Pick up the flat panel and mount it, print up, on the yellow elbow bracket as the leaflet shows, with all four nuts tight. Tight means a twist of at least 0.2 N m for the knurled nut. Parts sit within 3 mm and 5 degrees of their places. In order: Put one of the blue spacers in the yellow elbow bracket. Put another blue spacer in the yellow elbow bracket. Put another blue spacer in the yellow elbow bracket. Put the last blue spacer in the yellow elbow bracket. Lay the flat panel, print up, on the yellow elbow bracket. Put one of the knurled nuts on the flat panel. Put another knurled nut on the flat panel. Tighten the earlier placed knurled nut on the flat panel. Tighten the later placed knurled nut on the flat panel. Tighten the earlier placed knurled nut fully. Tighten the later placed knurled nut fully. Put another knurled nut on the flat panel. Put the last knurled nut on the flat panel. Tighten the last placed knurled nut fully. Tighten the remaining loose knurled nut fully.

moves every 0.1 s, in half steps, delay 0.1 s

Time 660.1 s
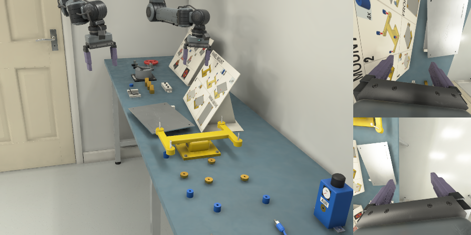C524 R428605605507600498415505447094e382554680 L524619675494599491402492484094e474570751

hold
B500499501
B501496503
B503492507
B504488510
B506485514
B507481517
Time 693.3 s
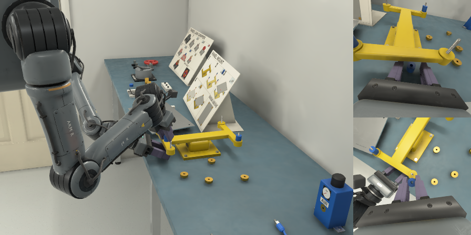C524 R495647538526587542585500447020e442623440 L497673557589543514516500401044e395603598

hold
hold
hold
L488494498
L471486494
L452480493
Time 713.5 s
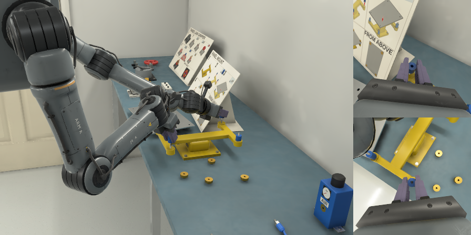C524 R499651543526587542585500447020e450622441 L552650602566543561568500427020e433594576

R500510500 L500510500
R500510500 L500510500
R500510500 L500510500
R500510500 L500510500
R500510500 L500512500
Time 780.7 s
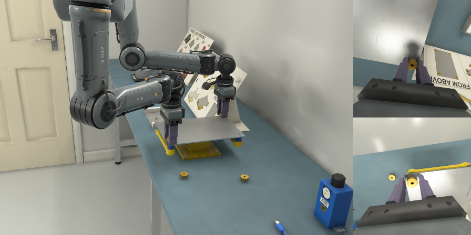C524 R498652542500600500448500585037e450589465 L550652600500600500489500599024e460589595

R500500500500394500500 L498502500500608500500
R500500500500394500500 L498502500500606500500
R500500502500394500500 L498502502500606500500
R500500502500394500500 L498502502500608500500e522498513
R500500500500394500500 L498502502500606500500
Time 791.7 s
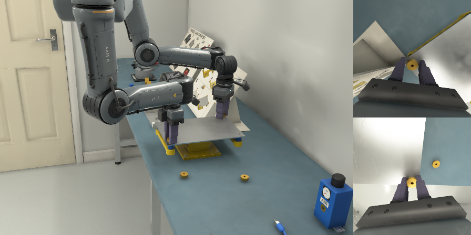C524 R498652542500600500545500411024e455589473 L550652600500600500453500412037e470587602

R498500498500604500500 L498500498500394500500
R498500500500604502500 L500498500500394500500
R498500500500604502500 L498500500500394500500
R498500500500606500500 L500500500502394500500
R498500500500606500500 L498500500502394500500
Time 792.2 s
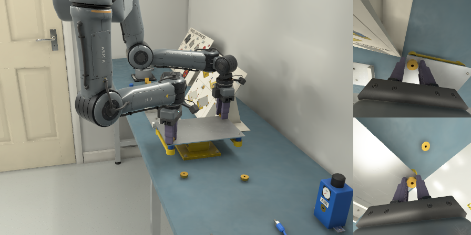C524 R498652542500600500460500408024e452589469 L550652600500600499542499409037e465589597

R498500500500604500500 L500500500500394500500
R498500500500606500500 L500500500500394500500
R498500500500606500500 L500500500502394500500
R498500500500604500500 L500500500502394500500
R498500500502604500500 L500500500500396500500
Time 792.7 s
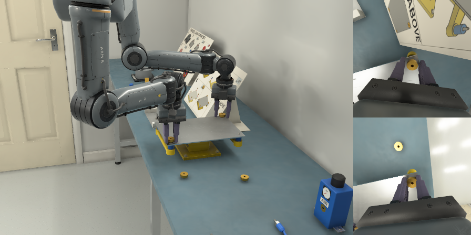C524 R498652542500600500401500486024e450589466 L550652600500600500600500490037e461589595

R498500500502606500500 L500500500500394500500
R498500500500606500500 L500500500500394500500
R498500500500604500500 L500500500500394500500
R498502500500604500500 L500500500500394500500
R498502500500604500500 L500500500502394500500
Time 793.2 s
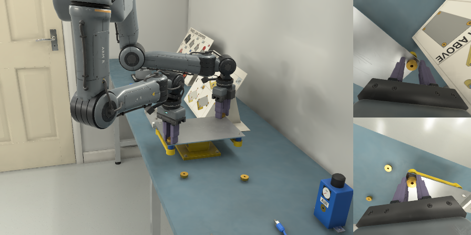C524 R498652542500600500443500582024e451589465 L550652600500600499550501586037e460589594

R498502500500604500500 L500500500502394500500
R498502500500604500500 L498500500500394500500
R500502500500606500500 L498500500498394500500e523498490
R500502500500604500500 L500502498500396502500
R498502500502602500500 L502500498500394502500
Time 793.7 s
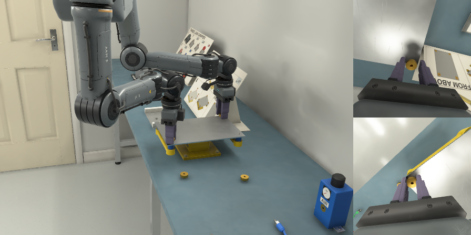C524 R498652542500600500539500592024e453590468 L549652600500600500451501587037e464589592

R498502500502590500500 L498500502500394500500
R498502500500576500500 L498500500500394500500
R498502498500570500500 L500502498500394502500
R498500498500568500500 L502500498500394502500e524494488
R498500498500568500500 L498500498500394500500e507498495
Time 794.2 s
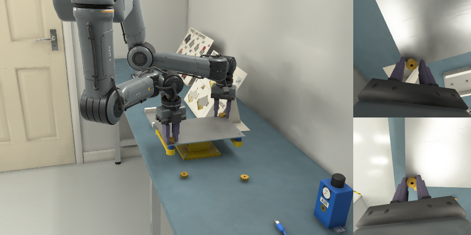C524 R498652542500600500593500538024e455590473 L550652600500600500400500502037e471587589

R498500498500570500500 L498502500500394500500e500500500
R498500498502570500500e493500509 L500502498500394500500e500500502
R498500498502566502500e490498503 L498500500500400500463e500498502
R498500498500546502500 L498500498500434500500
R498500500498526500500 L500500500500470500500e498500502
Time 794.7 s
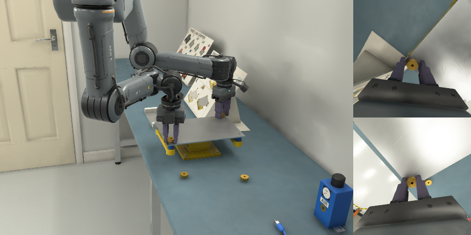C524 R498652542500600501598500481025e454590475 L549652600500600500437500422037e471587589

R498500500e501500496
Re495500495
L498500500500500500500
hold
hold
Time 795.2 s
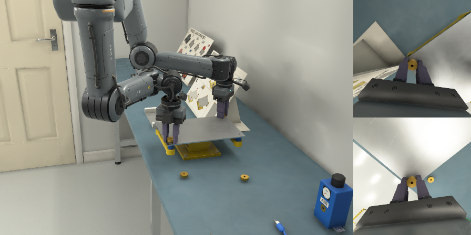C524 R498652542500600500596500471025e455589474 L550652600500600500448500415024e471587588

hold
hold
R498500500500502500512 L498500502500544500500
L498500502500590500500
L498500502500604500500
L498500502502604500500
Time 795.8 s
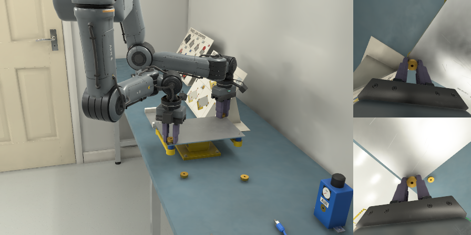C524 R498652542500600500596499471025e455589474 L550652600500600500417500445024e468588590

L498502502502606500500
L498502502500606500500
L498502502500606500500
L498502502502606500500
L498502502502604500500
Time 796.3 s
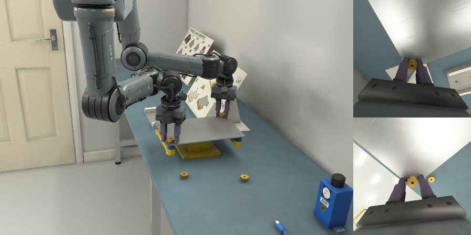C524 R498652542500600500595500470037e455589474 L550652600500600500409500541024e462589593

L498502502500604500500
L498502502500606500500
L500502502500606500500
L500502502500606500500
L500502502500606500500
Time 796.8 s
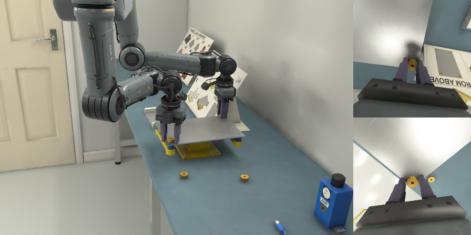C524 R498652542500600500595500470037e455589474 L550652600500600500496500600024e460589594

L500502502500604500500
L500502502500604500500
L500502500500606498500
L500502500500606498500
L500502500500606500500
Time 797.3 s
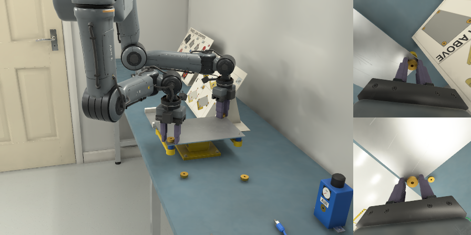C524 R498652542500600500595500470037e455589474 L550652600500600500582500557024e461589596

L500502500502604500500
L500502500500604500500
L500502500500602500500
L500502500500590500500
L498502500500576500500
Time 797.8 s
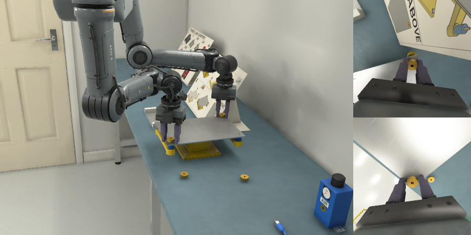C524 R498652542500600500595500470037e455589474 L550652600500600500594500465024e466588598

L498502500500568500500
L498502500500568500500
L498502500500570500500
L498502500500568500500e508498513
L498502500500568500500e501502504
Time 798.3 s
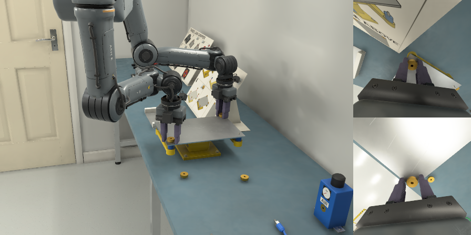C524 R498652542500600500595499470037e455589474 L550652600500600500558500419024e470587602

L498502500500566500500e498502502
L500502502500548500500
L500500502500526500500
hold
hold
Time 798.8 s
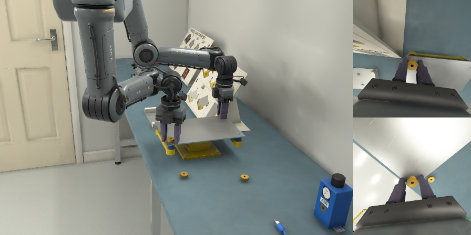C524 R498652542500600500595500470037e455589474 L550653600500600500520500402026e471587603

hold
hold
L500500500500502500511
hold
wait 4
R500490502 L500490500e495504483
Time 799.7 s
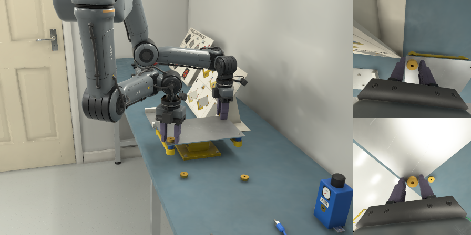C524 R498652542500600500595500470037e455589474 L549653600500600500519500402037e471587603

R502472502 L500472500e495504452
R504466483500488500513e535498454 L489460494498508488509e463510453
R506472457500466502500e512498435 L471454484497524468500e402516493
R501484439500450502500 L455458481497534456500e355508560
R503494437500444500500 L454464479499536452500e339482624
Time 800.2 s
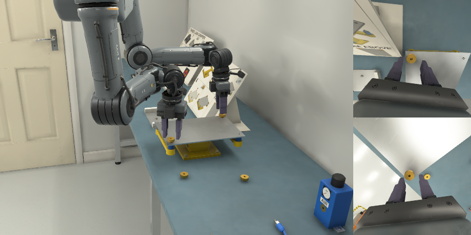C524 R499646538500600500598500482037e462589465 L547644599511599498511497401046e460589596

R507500438500444500500 L460470476501534451500e353452654
R510502430500438500500 L466478475502530459500e397438645
R510502422500432500500 L473484480501522469500e439444606
R514502417500430500500 L486490490500510484500e470466553
R512502417500430500500 Le488488516
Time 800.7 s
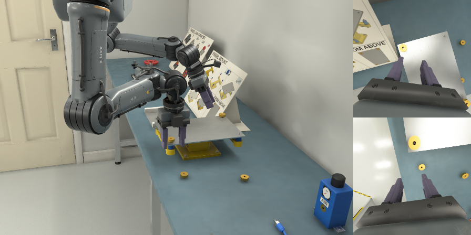C524 R500645518500600500592500540050e449587451 L537637593547588491481500402046e428578629

R510502418500430500500 L500500498
R510502420500430498500
R510502420500428498500
R512502419498428500500 L500500500500500498500
R512502419498430500500
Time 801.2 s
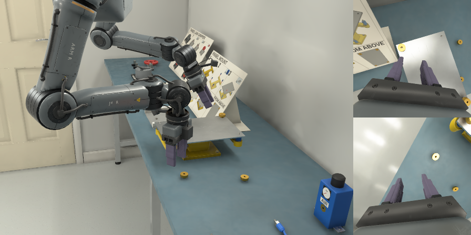C524 R503646495500600501545499589050e427583453 L536637593548587490480500402046e427577631

R512502417500430498500
R508502422500434498500
R508502432498442500500
R508502448498456500500
R505502467500470498500
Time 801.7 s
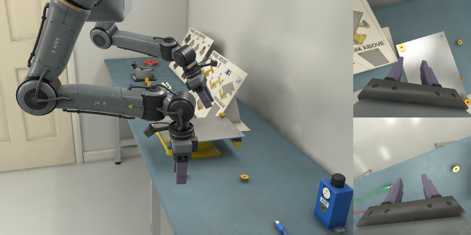C524 R506647472499600500479500598050e417581470 L536637593549587490480500402046e427577631

R502500484500486498500
R501500496498496500500
hold
hold
hold
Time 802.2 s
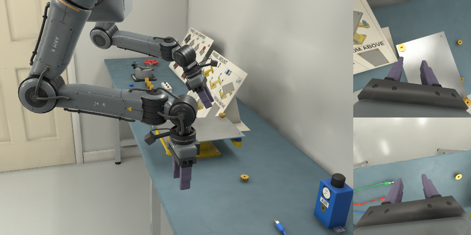C524 R507647469500600500469500595050e417581471 L536637593549587490480500402046e427577631

B501499506
B503497516
B506495528
B509493539
B511491548
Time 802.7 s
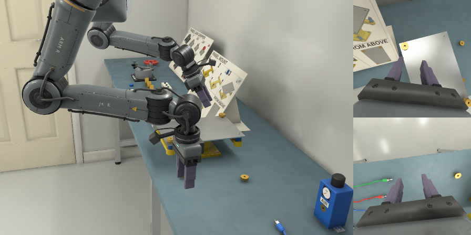C524 R512647471500600500463500593050e425581467 L534637597549587493486500401046e422577627

B512489556
B513489563
B515488569
B516487573
B517487575
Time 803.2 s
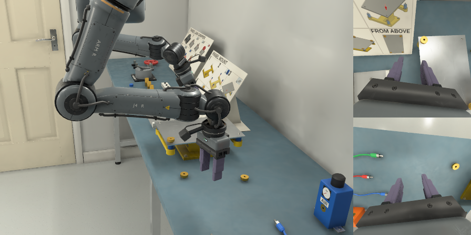C524 R531647482500600500445500583050e444581460 L525637609550587504507500400046e410577617

B517487576
B516487574
B515487571
B515488566
B513489560
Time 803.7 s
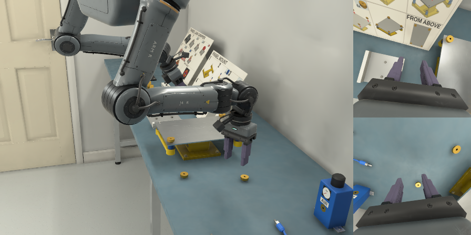C524 R551647503500600500423500564050e475581456 L509637623547587518536500407046e397577597

B511491552
R498500498 B509492543
B507494533
B505496523
B503498512
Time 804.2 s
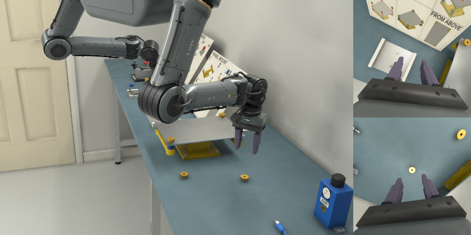C524 R562647520500600500412500547050e496581460 L497637630542587527554500416046e391577582

hold
hold
hold
hold
R502498500500500498496 L502500498500500500504
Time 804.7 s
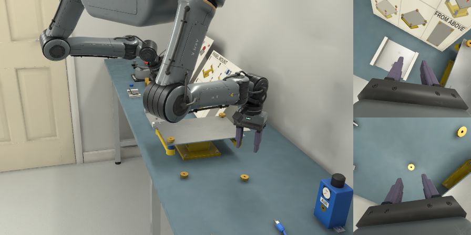C524 R562647521500600500411500546050e497581460 L496637630542587527555500416046e391577581

R512492496505500491500 L503502479501506504500
R527484490509500482500 L506504457501512508500
R542474483514500472500 L508506432504518514500
R556462479518500461500 L513506411505526517500e494488554
R559458477522500456500 L515506401505530519500e507486584
